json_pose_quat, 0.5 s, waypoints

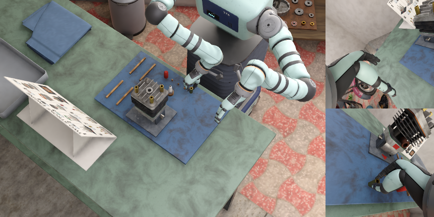R 416 67 53, 0 0 -100, 87 -50 0, 3, tips 13 27 104, 14 48 105, 5 37 56. L 540 308 286, 0 0 -100, -98 18 0, 81, tips 13 7 104, 17 -86 105, 3 -86 105. Base. Camera 1276 623 1719, -37 -31 -87, -62 79 -2
{"right": {"position": [0.416, 0.067, 0.053], "rotation": [0.000, 0.866, 0.501, 0.002], "gripper": 0.003, "thumb": [0.013, 0.027, 0.104], "index": [0.014, 0.048, 0.105], "middle": [0.005, 0.037, 0.056]}, "left": {"position": [0.540, 0.308, 0.286], "rotation": [0.001, 0.640, -0.768, 0.001], "gripper": 0.081, "thumb": [0.013, 0.007, 0.104], "index": [0.017, -0.086, 0.105], "middle": [0.003, -0.086, 0.105]}, "base": [0.000, 0.000, 0.000]}

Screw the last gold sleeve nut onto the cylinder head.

{"right": {"position": [0.424, 0.057, 0.143], "gripper": 0.000, "thumb": [0.014, 0.037, 0.101], "index": [0.016, 0.037, 0.101], "middle": [0.005, 0.037, 0.053]}, "left": {"position": [0.539, 0.307, 0.286], "gripper": 0.080, "thumb": [0.013, 0.008, 0.104]}}
